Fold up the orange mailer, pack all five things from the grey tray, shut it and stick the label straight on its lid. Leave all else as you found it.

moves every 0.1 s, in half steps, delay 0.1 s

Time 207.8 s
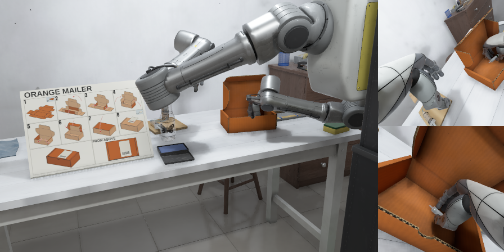C519 R566622621498599514484486598010t517540631i524564634m506567634r488571631e654597564 L504574600503599513481513403059t512487634i525412635m507412635r488411631e474551488

Rt498489503i501508502m500504501
R502498499t498489503
Rt499494501i500502500
R502484495t499493501i500502500m500503500r500502500
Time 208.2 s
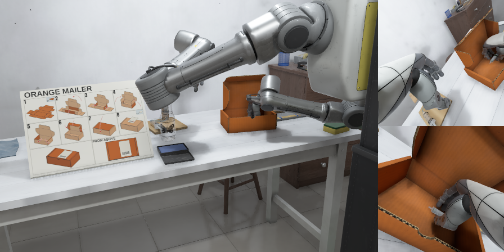C519 R566622621498599514484486598022t516532634i525572636m506570635r488572631e654597564 L504574600503599513481514403059t512487634i525412635m507412635r488411631e474551488

R502442486505500502500t498488501i500505500m500508500r500506500
R500408473514500502500t498490500i500508500m500509500r500509500
R499398462524500503500t499492499i500510500m500510500r500510500e485494505
R502408450524500503500t499492499i500510500m500510500r500510500e490498503
